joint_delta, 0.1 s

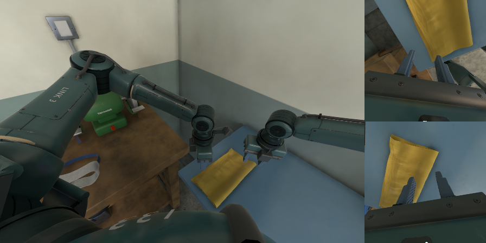R joints 95 34 -110 102 85 -70 66, 464 -129 82, 10 1 -100, 6 -100 0, 44. L joints 99 25 -114 109 91 -63 12, 396 53 84, 2 -8 -100, -94 -34 1, 44. Torso joints 431. Base. Head 20 41. Camera 108 29 526, 71 26 -66, 35 -94 0

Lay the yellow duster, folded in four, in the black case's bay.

R503524497545480510430499 L489500512472515499375500 B500500500 E499500
